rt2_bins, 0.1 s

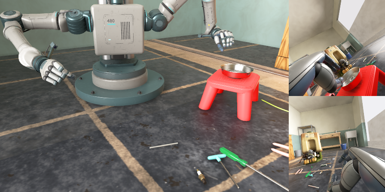R 498 -186 247, 24 83 -51, 90 1 43, 20, tips 17 20 105, 17 75 105, 6 36 87, -8 31 78, -18 33 70. L 193 545 264, 73 -4 -68, -68 3 -73, 25, tips 15 -27 121, 21 -67 123, 4 -68 123, -13 -68 119, -27 -70 108. Camera 1231 -62 505, -89 15 -42, 17 99 0

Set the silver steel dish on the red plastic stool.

1 128 128 128 128 128 128 199 128 128 128 128 128 128 128 128 128 128 128 128 128 128 128 128 128 128 128 128 128 185 128 128 128 128 128 128 128 128 128 128 128 128 128 128 128
